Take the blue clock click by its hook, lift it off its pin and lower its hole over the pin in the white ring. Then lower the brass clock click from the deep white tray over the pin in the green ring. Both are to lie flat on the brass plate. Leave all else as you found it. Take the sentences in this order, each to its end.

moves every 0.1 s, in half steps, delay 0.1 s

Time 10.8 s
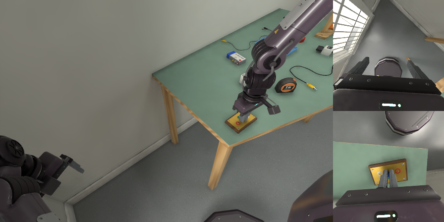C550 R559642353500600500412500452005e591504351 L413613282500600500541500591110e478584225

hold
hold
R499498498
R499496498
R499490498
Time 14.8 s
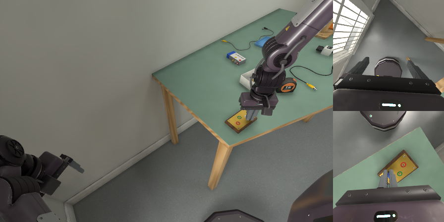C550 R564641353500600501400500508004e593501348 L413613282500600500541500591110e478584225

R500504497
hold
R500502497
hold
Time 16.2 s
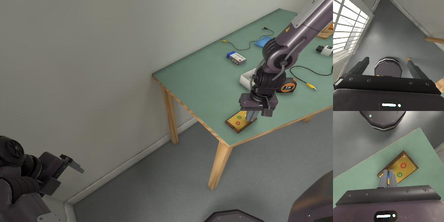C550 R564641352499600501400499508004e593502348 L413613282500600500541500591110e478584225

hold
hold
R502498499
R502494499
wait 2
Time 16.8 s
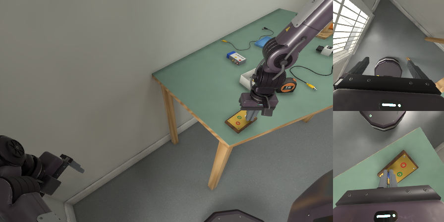C550 R564641353499600501400499508004e593501348 L413613282500600500541500591110e478584225

hold
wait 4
R500498497503500500500
hold
R502498499
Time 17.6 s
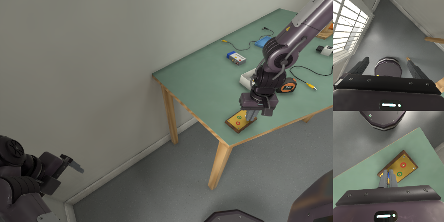C550 R564641352499600502400499508004e593501348 L413613282500600500541500591110e478584225

hold
hold
R502500499
R502502499
R500502497
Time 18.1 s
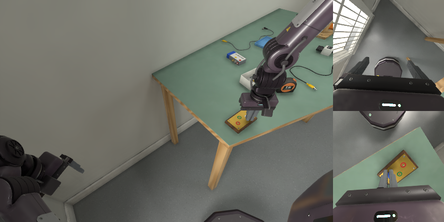C550 R564641353499600502400499508004e593501348 L413613282500600500541500591110e478584225

R500502497
hold
hold
hold
hold
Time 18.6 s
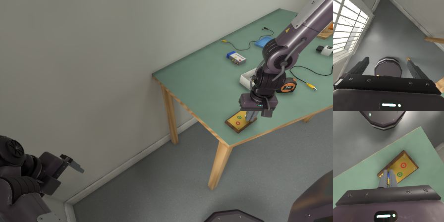C550 R564642353499600502400499508004e593502348 L413613282500600500541500591110e478584225

R500502497
R500504497500500500510
R500502497500500500509
hold
hold
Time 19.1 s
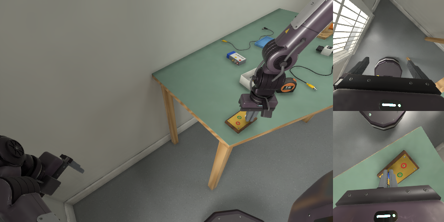C550 R564642353500600502400499508004e593502349 L413613282500600500541500591110e478584225

hold
hold
hold
R503494497
R502486499
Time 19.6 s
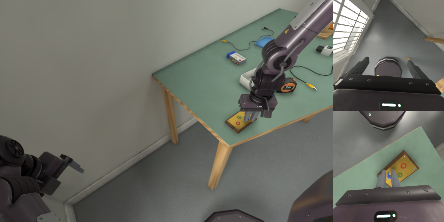C550 R564642353499600502400499508013e593503349 L413613282500600500541500591110e478584225

R500476497
R502468496499500498500
R502470496497500500500
R500476497497500500500
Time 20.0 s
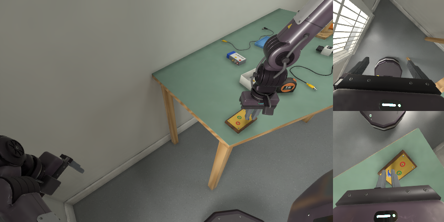C550 R564638352500600502400500508013e593498346 L413613282500600500541500591110e478584225

R502486499
hold
hold
hold
hold
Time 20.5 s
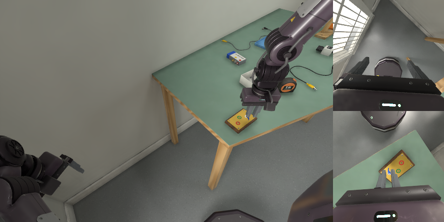C550 R564635352500600500400500508013e593496344 L413613282500600500541500591110e478584225

R504488505500516500500
R507476515500534500500
R512466526500552500500
R516462537500566500500
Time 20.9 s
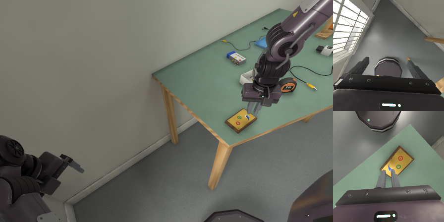C550 R565632355500600500403500525013e594494343 L413613282500600500541500591110e478584225

R520464544500572500500
R521470548500574500500
R522480553500574500500
R523486554501574502500
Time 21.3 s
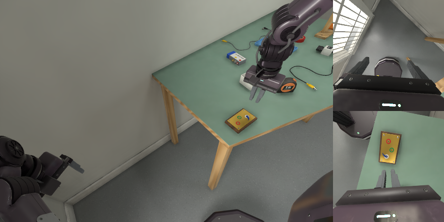C550 R569625365500600500431500572013e598490338 L413613282500600500541500591110e478584225

R523492554501574502500
R523496554500574500500
R523498554500574500500
R523498557500574500500
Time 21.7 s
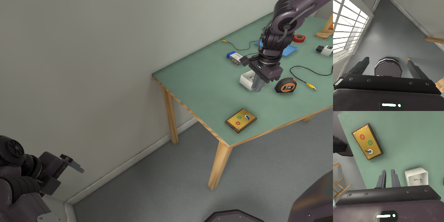C550 R574624378500600500481500598013e601494338 L413613282500600500541500591110e478584225

R523498557500574500500
R523498554500574500500
R523498554500572500500
R523500554500572500500
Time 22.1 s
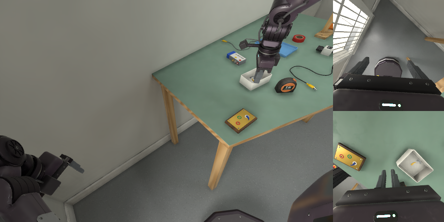C550 R579624391500600500536500593013e603500341 L413613282500600500541500591110e478584225

R523502554502574499500
R523506554502574499500
R523512554500574500500
R522516553500572500500
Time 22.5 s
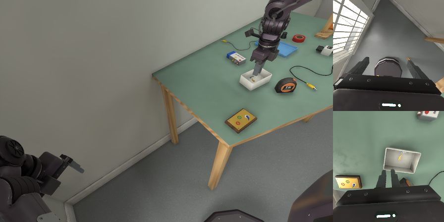C550 R583625404500600500581500559013e604508345 L413613282500600500541500591110e478584225

R519522547502570499500
R517524541503564500500
R512518529501548502500
R510512518500532500500
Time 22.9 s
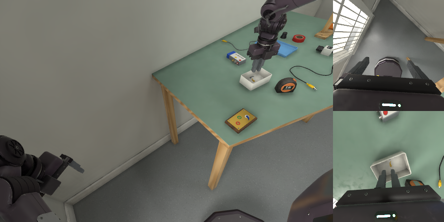C550 R587630414500600500599500513013e602518350 L413613282500600500541500591110e478584225

R505506506502516499500
hold
hold
R502496496500500500500
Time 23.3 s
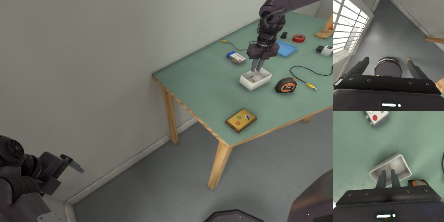C550 R588632416500600500600500502013e601521351 L413613282500600500541500591110e478584225

hold
hold
hold
R503506497500490500503
R505512496500480500500
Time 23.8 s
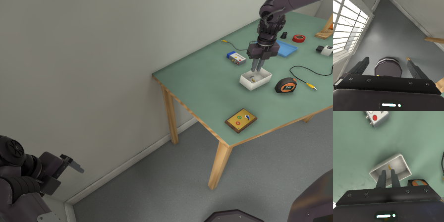C550 R588632416500600500600500503013e601521352 L413613282500600500541500591110e478584225

R503518495500478500500
R503522495500482500500
R502526496501488502500
R500528497
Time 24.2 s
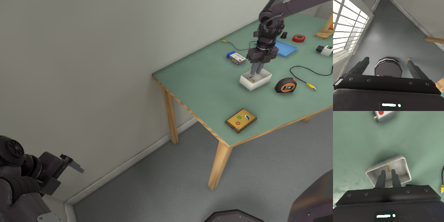C550 R588637416500600500598500517016e600523353 L413613282500600500541500591110e478584225

R500526497
R500522497
R503518497
R502516496
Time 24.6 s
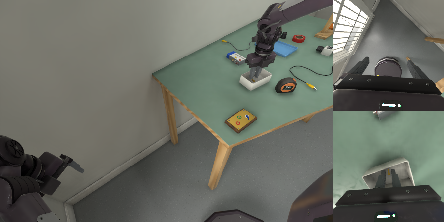C550 R588642416499600500598501519016e598526354 L413613282500600500541500591110e478584225

R500512497
R500508497
R500506497
R500504497
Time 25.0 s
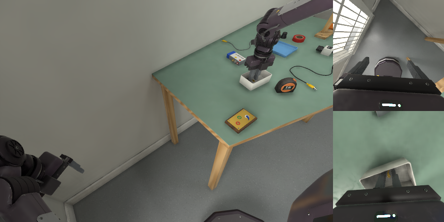C550 R588645416499600500598501518016e597528354 L413613282500600500541500591110e478584225

hold
hold
R502502496500500500500
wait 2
R500500497
R500500497500500500484
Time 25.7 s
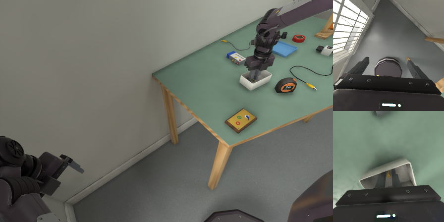C550 R588646416500600500598500518016e597529355 L413613282500600500541500591110e478584225

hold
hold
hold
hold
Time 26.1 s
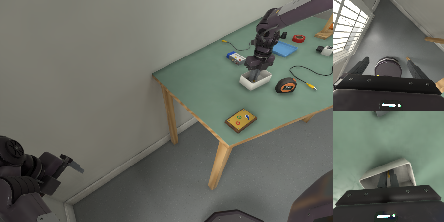C550 R589646416500600500598500518007e597529355 L413613282500600500541500591110e478584225

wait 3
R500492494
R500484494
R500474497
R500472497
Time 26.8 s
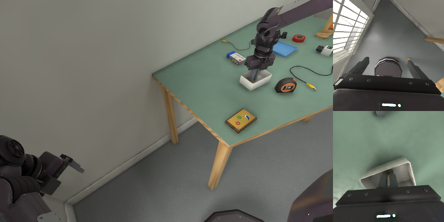C550 R589644415500600500598500518006e598528354 L413613282500600500541500591110e478584225

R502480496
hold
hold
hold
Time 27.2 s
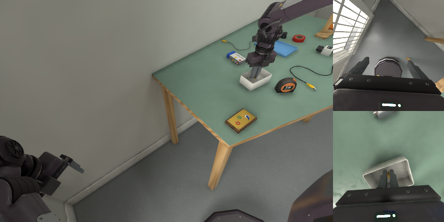C550 R588641415500600500598500518007e599525353 L413613282500600500541500591110e478584225

R502486499500498500500
R500468497500494500500
R499444493500484500500
R494430484500474500500
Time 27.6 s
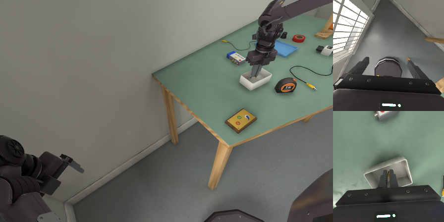C550 R588638416500600500598500520006e599524353 L413613282500600500541500591110e478584225

R479434460500468500500
R461452433500464500500
R449474417500462500500
R447490408500462500500
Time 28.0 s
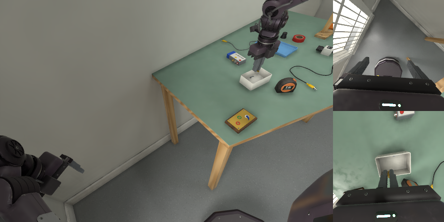C550 R584625408500600500591500542006e604512347 L413613282500600500541500591110e478584225

R445498407498462501500
R445500410498462501500
R445500410500462500500
R444498408500462500500
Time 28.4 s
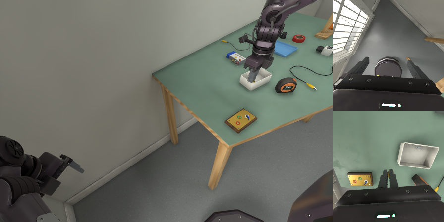C550 R572624388500600500575500567006e607505341 L413613282500600500541500591110e478584225

R448500410500462500500
R451506416500464500500
R457516426498468501500
R465528438498474501500
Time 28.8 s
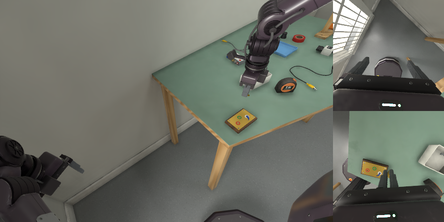C550 R560625369500600501553499585006e607502340 L413613282500600500541500591110e478584225

R473538454500482500500
R482542468500488500500
R490540479
R495532488
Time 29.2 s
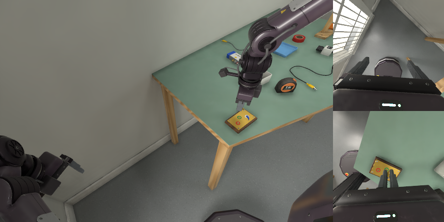C550 R554633359500600500539500592006e604508345 L413613282500600500541500591110e478584225

R499524493
R500518497
R500512497
R500508497
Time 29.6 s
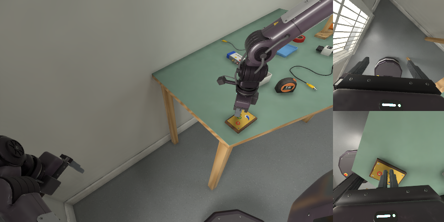C550 R553639357500600500539500592006e602512348 L413613282500600500541500591110e478584225

R502504499
R502502499
R500502497
hold
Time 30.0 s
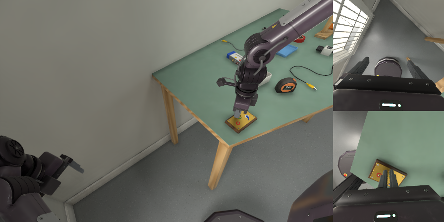C550 R553640357500600500539500592006e602513349 L413613282500600500541500591110e478584225

hold
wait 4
R502500499503500500500
hold
hold
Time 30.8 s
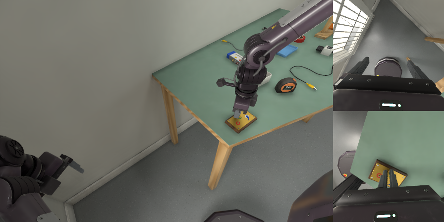C550 R553641357500600501539499592006e601514349 L413613282500600500541500591110e478584225

R502500499
hold
hold
R500500497
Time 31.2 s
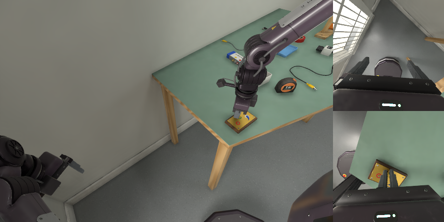C550 R553641358500600501539499592006e601514349 L413613282500600500541500591110e478584225

R500502497
R502502499
hold
R502500499
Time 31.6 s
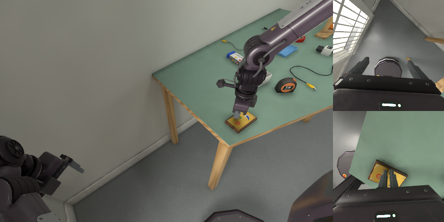C550 R553642357500600501539499592006e601514349 L413613282500600500541500591110e478584225

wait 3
R502500499
R502504499502500499510
R502502499502500499507
R502500499
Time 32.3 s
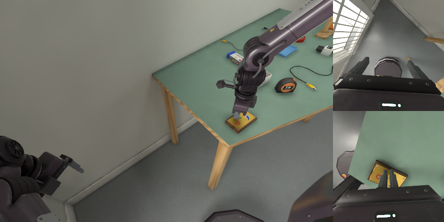C550 R553643357500600501539499592006e601515350 L413613282500600500541500591110e478584225

hold
hold
hold
hold
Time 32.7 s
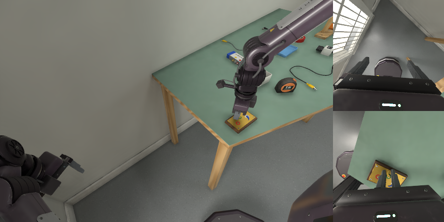C550 R553642358500600502539498592013e601515350 L413613282500600500541500591110e478584225

R502494496
R502488496
R500476497
R500466497
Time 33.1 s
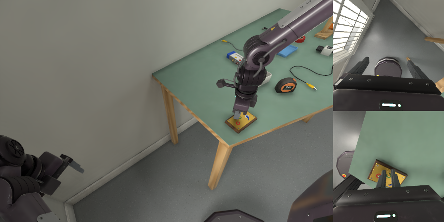C550 R553641357500600501539499592013e601514349 L413613282500600500541500591110e478584225

R499456496
R496446493
R491436487
R486432481498500501500
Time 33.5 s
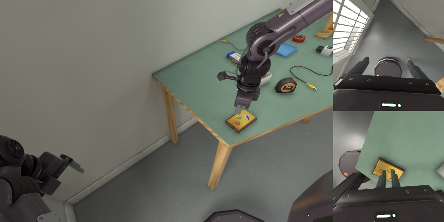C550 R552631357500600502539498592013e604508346 L413613282500600500541500591110e478584225

R483438478
R484448479497500500500
R487464485
R494478490
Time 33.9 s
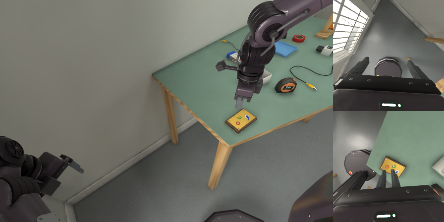C550 R549618353500600500539500592013e607503340 L413613281500600500541500591110e478584225

R496490493
hold
hold
R503498497
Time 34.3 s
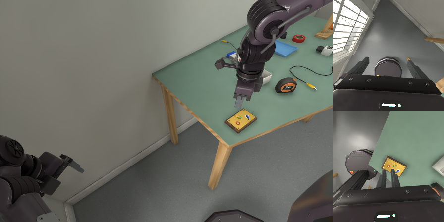C550 R548616352500600500539500592013e607502340 L413613282500600500541500591110e478584225

hold
hold
hold
hold
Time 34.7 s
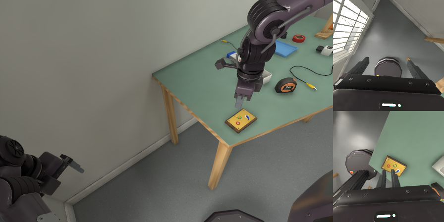C550 R548616352500600500539500592013e607502340 L413613282500600500541500591110e478584225

hold
hold
hold
hold
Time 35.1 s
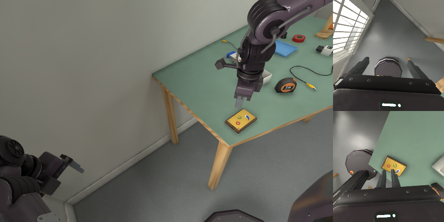C550 R548616352500600500539500592013e607502340 L413613282500600500541500591110e478584225

done
